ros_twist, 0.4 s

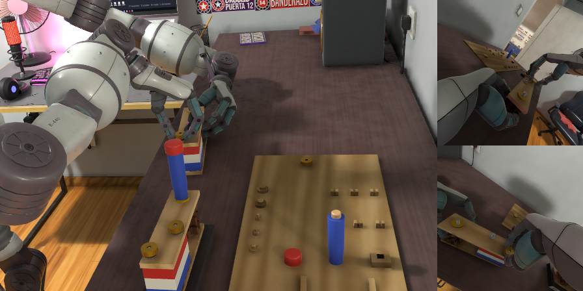R 549 37 111, 1 2 -100, 99 -13 0, 17, tips 20 38 153, 35 75 155, 9 76 154. L 581 199 44, -69 -61 -38, -67 74 1, 38, tips 22 -27 153, 29 -85 154, 6 -87 154. Base. Camera 666 -1069 634, -2 89 -46, 100 -2 -10

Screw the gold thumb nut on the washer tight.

right_twist: {linear: {x: 0.001, y: 0.000, z: 0.008}, angular: {x: -0.01, y: -0.01, z: 0.28}}
right_gripper: {position: 0.022}
right_thumb: {thumb_x: -0.001, thumb_y: -0.010, thumb_z: 0.001}
right_index: {index_x: 0.000, index_y: 0.012, index_z: 0.000}
right_middle: {middle_x: 0.000, middle_y: 0.014, middle_z: 0.001}
left_twist: {linear: {x: 0.000, y: 0.000, z: 0.000}, angular: {x: 0.00, y: 0.00, z: 0.00}}
left_gripper: {position: 0.023}
left_thumb: {thumb_x: 0.000, thumb_y: 0.000, thumb_z: 0.000}
left_index: {index_x: 0.000, index_y: 0.000, index_z: 0.000}
left_middle: {middle_x: 0.000, middle_y: 0.000, middle_z: 0.000}
cmd_vel: {linear: {x: 0.000, y: 0.000}, angular: {z: 0.000}}
